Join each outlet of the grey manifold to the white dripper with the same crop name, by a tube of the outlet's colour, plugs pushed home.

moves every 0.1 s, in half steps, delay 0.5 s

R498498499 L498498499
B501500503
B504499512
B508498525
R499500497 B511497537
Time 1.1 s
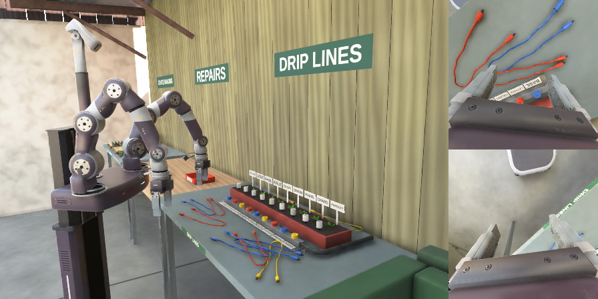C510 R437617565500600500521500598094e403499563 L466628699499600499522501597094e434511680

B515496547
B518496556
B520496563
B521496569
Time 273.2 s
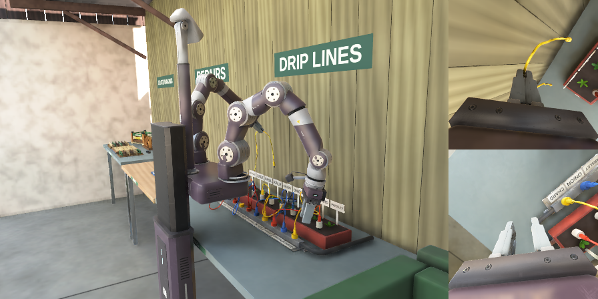C510 R571620538480597511505490599032e549507552 L554562744562571532447568450004e479492679

L485400494513500473500
L490422494510500478500
L492450498507500488500
L496474500504500493500
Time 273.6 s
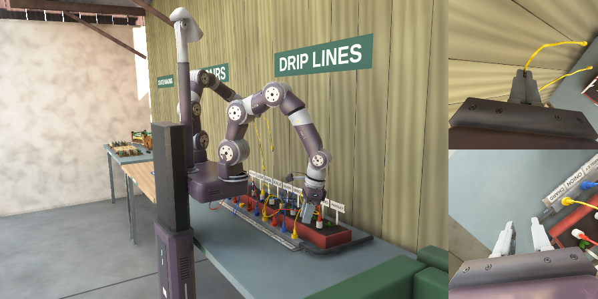C510 R571620538480597511505490599032e549507552 L552539743576553538463583458004e470487668

L499492502
hold
hold
hold
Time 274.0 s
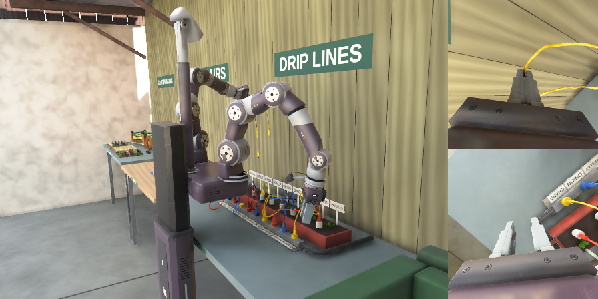C510 R571620538480597511505490599032e549507552 L549520741584535542478592466004e464486660

hold
hold
hold
hold
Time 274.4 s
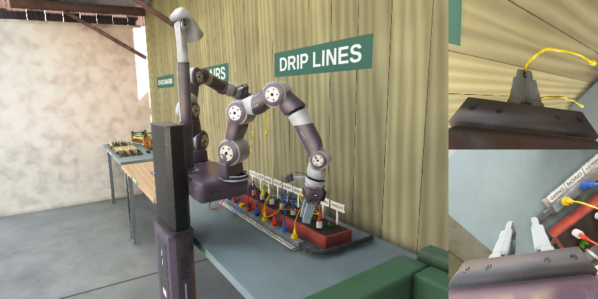C510 R571620538480597511505490599032e549507552 L549518741584533543480592467004e463485659

hold
hold
hold
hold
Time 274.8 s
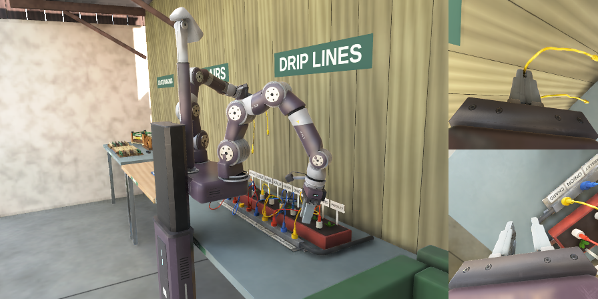C510 R571620538480597511505490599032e549507552 L549518741584533543480592467004e463485659

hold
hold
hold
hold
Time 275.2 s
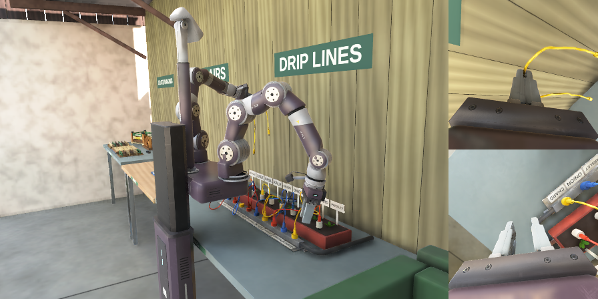C510 R571620538480597511505490599032e549507552 L549518741584533543480592467004e463485659

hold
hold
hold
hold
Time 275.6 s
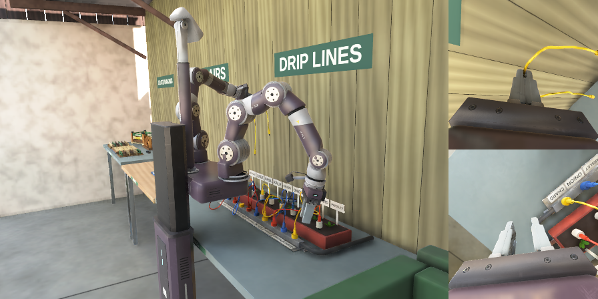C510 R571620538480597511505490599032e549507552 L549518741584533543480592467004e463485659

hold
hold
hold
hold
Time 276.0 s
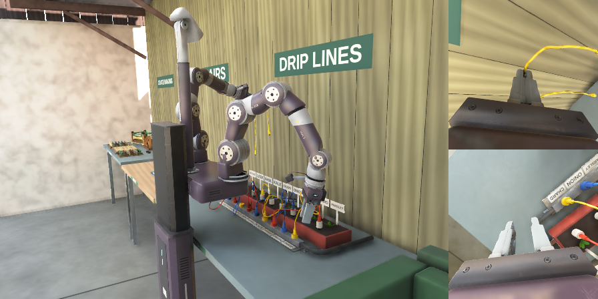C510 R571620538480597511505490599032e549507552 L549518741584533543480592467004e463485659

B497498500
B492493500
B485487500
B479481500
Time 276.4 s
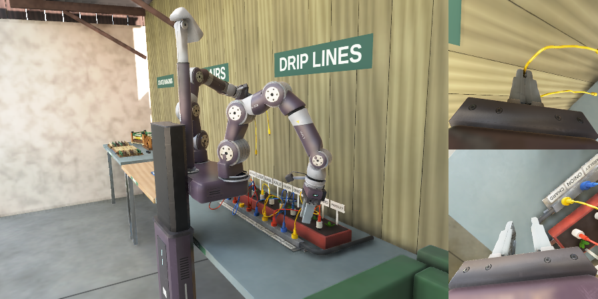C510 R571620538480597511505490599032e549507552 L549518741584533543480592467004e463485659

B473475500
R499500495 B467470500
B462466501
B458463501
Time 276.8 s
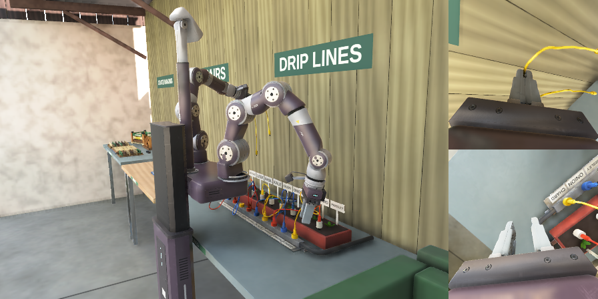C510 R570620536480597510505490599032e548507550 L548519740584533542480592467004e462485657

B454460500
B452457500
B450456500
B449455500
